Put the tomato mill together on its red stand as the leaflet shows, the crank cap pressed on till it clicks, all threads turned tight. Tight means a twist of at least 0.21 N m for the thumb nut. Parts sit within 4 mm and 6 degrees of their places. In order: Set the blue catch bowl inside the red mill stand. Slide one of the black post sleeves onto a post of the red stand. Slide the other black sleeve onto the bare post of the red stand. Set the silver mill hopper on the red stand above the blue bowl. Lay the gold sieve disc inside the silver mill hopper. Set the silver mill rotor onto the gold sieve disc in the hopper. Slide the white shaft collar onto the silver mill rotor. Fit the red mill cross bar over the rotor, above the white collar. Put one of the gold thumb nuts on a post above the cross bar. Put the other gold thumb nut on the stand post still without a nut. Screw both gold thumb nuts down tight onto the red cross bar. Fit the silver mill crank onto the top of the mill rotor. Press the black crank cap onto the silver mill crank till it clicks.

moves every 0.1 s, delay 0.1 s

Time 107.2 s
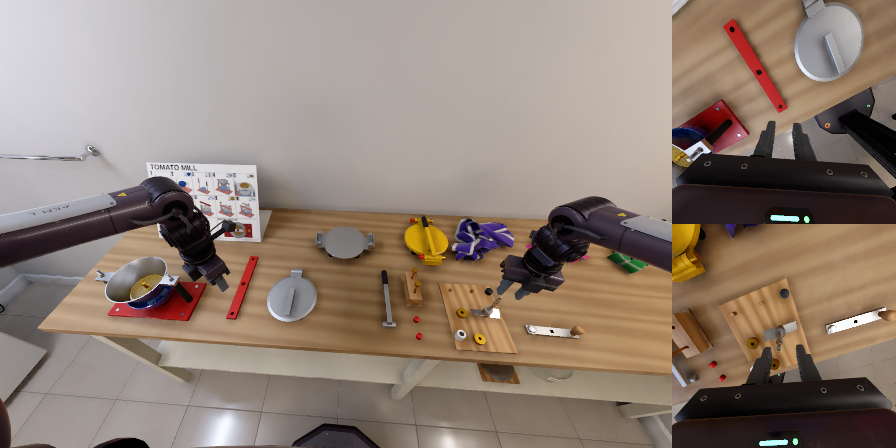C545 R618653331500600501594500467034e621550263 L422644335501600500577500436024e380550278 E504545

R494518501
R497524500
R499526499
R500523499
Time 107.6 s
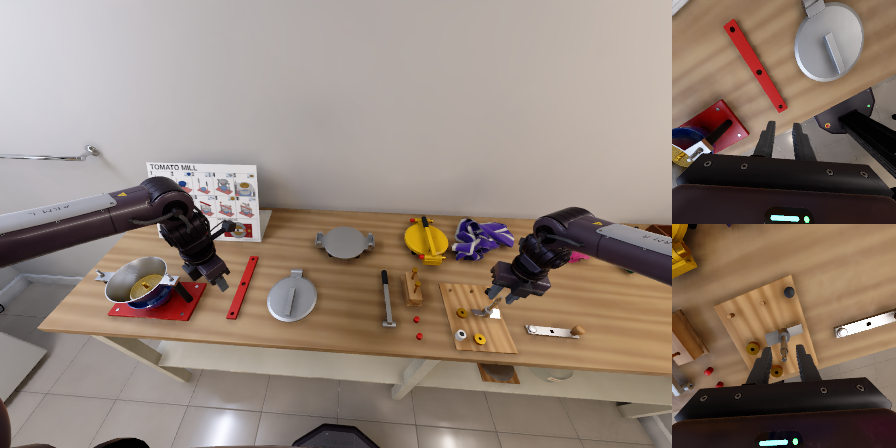C545 R616663331500600499594500467034e619554267 L422644334501600500577500436024e380550278 E504545

R500517498
R499511498
R500505499
hold
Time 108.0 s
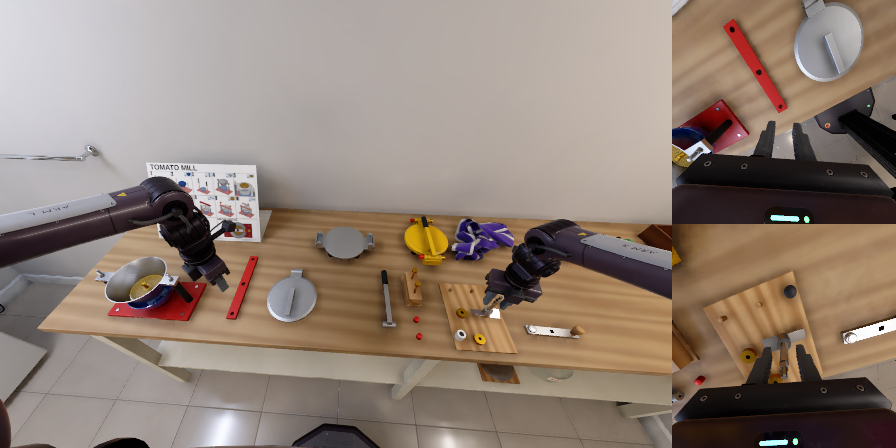C545 R616669331500600500594500467034e618557269 L422644334501600500577500436024e380550278 E504545

hold
hold
R500499499500500500466
hold
R499499498
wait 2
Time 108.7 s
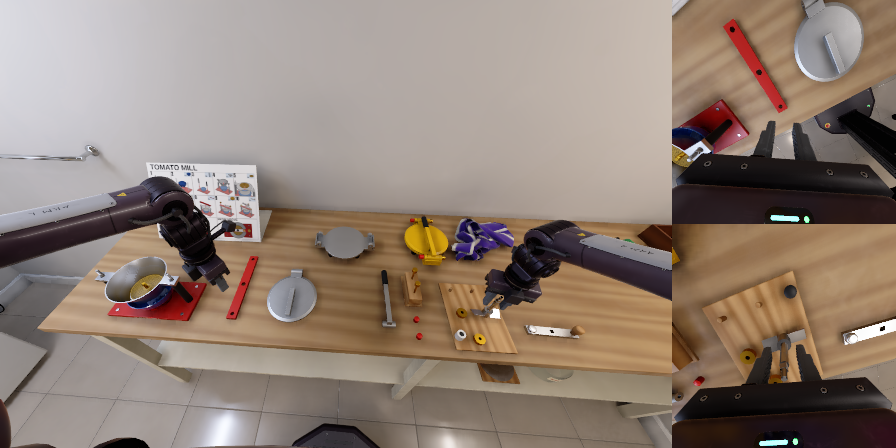C545 R616669331500600499594500467024e618557269 L422644334501600500577500436024e380550278 E504545

hold
R500499499
hold
R500497499
R500492499
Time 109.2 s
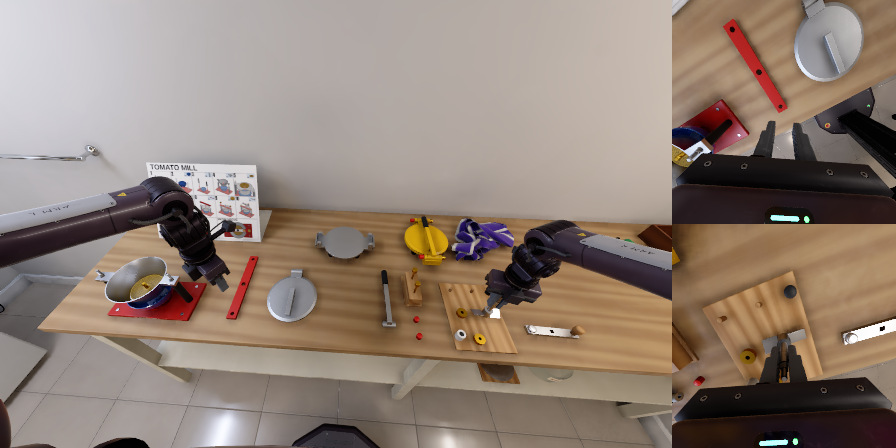C545 R616668331500600499594500467011e618557269 L422644334501600500577500436024e380550278 E504545

R499486499
R499481499
R496475500500502500500
R488471501500505500500
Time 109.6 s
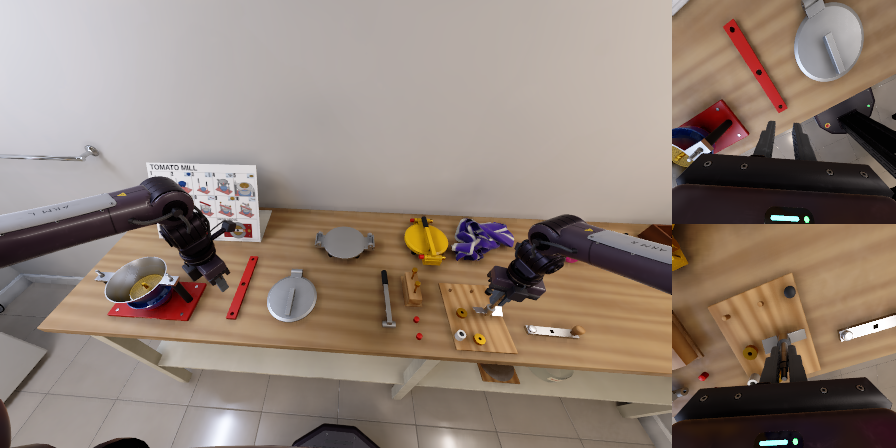C545 R616662331500600500594500467011e619554266 L422644334501600500577500436024e380550278 E504545

R478468503500510500500
R468468505500514500500
R465472507500515500500
R466480506500515500500e491493513
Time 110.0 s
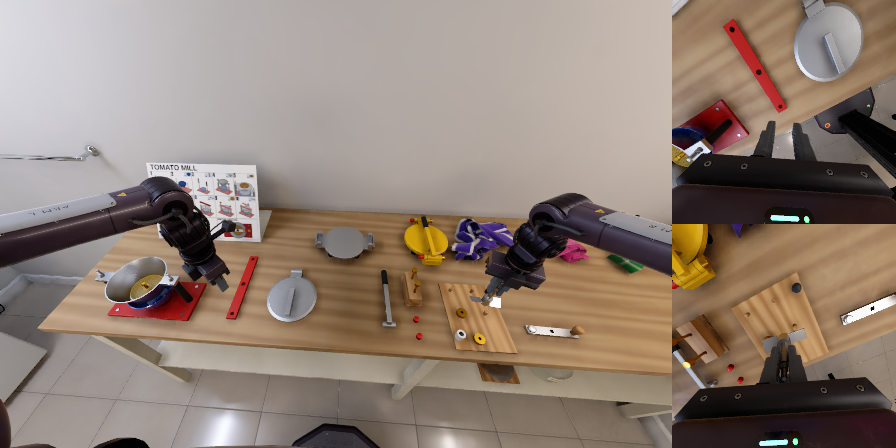C545 R605649334500600500587500451011e619550267 L422644335501600500577500436024e380550278 E504545

R468486505500516500500e490494514
R470488505500517500500
R470489505500517500500 L500499499
R468490505500517501500
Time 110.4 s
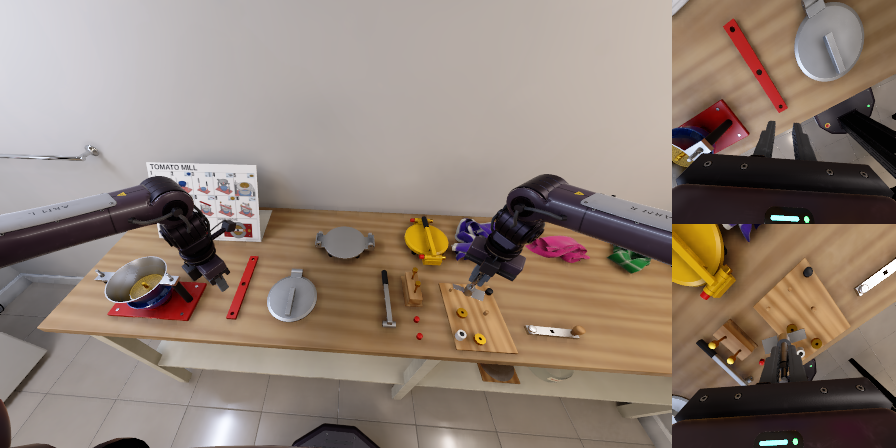C545 R592643337500600500573500431011e615548272 L422644334501600500577500436024e380550278 E504545

R469491505500516501500e485492517
R472492505500515500500e484490517
R477492504500512500500
R483495502500508500500
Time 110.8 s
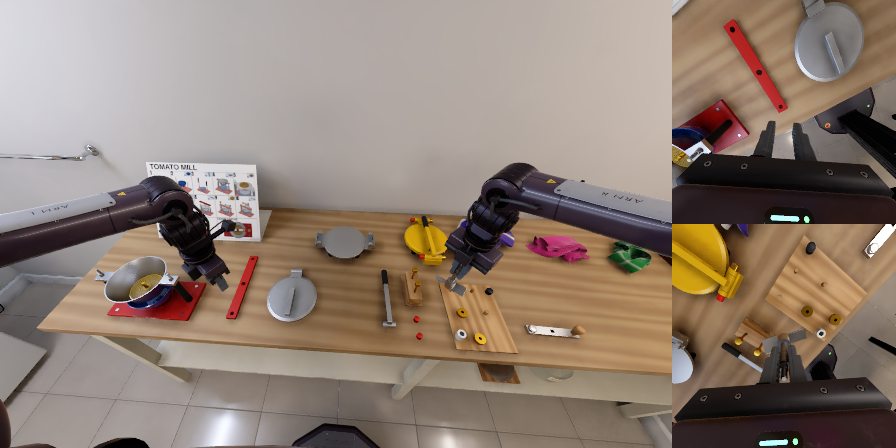C545 R579639339500600500554500416011e610545277 L422643334501600500577500436024e380549278 E504545

R491497500500505500500
hold
hold
hold
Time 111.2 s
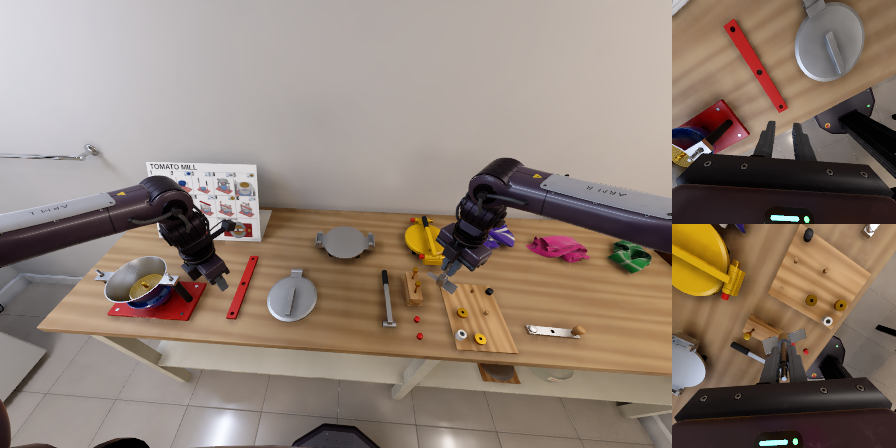C545 R575638340500600500549500413011e609545278 L422643334501600500577500436024e380549278 E504545

hold
hold
hold
R500499499 B502503506
B506510517
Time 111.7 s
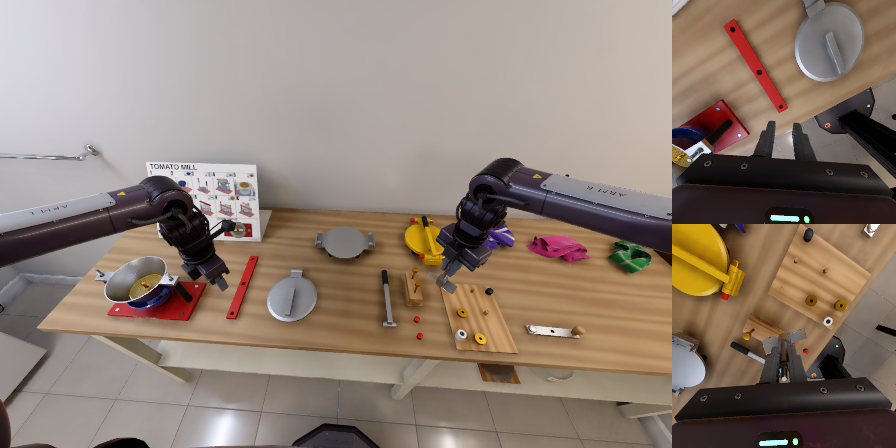C545 R575638340500600500549500413011e609545279 L422643335500600500577500436024e380550278 E504545

B510517529
B513524540
B515531551
B518537560
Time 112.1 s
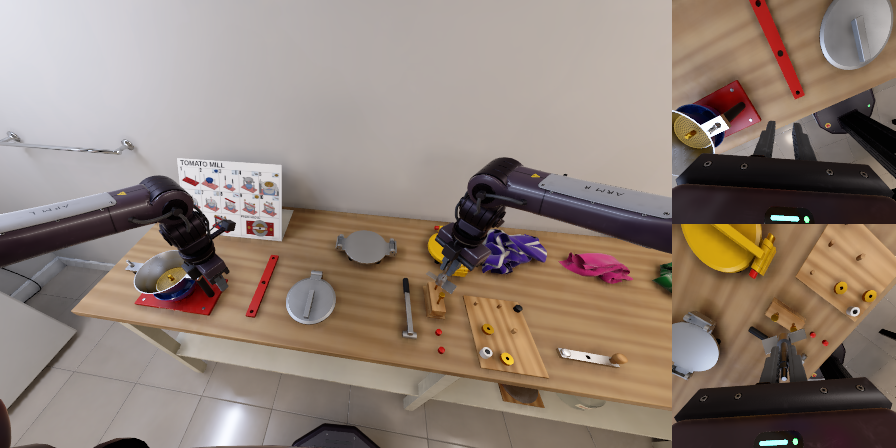C545 R574638341499600500549500413011e607545279 L421643335500600500577500436024e379550278 E504545

B520540566
B521543571
B521545575
B521546576
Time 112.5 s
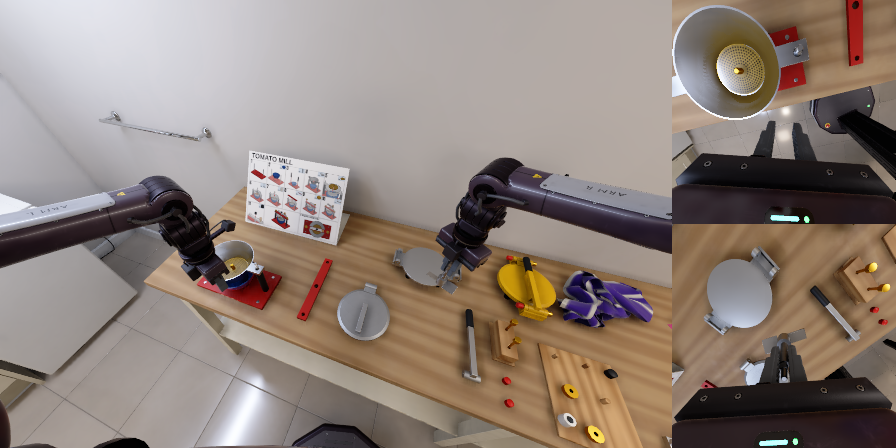C545 R575638340500600500549500413011e609545278 L422643334500600500577500436024e380549277 E504545

B521545575
B521543572
B520540567
B518537561
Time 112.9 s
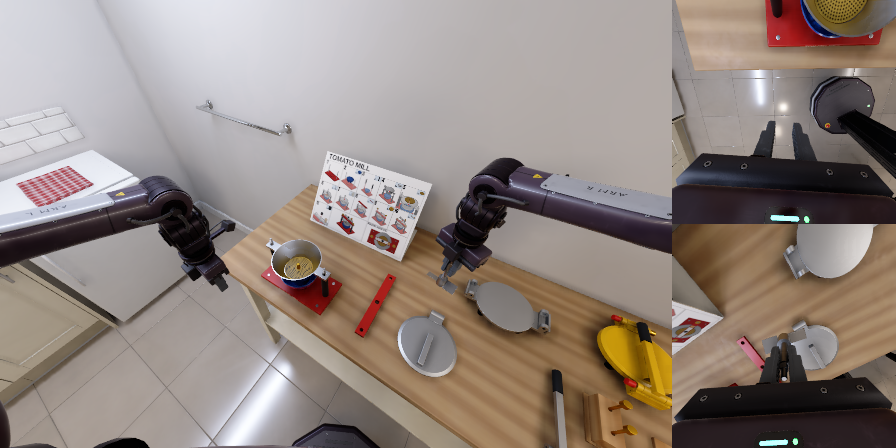C545 R575638340500600500549500413011e610545278 L422644334501600500577499436024e381549277 E504545

B516532553
B513525543
B510519532
B506512520
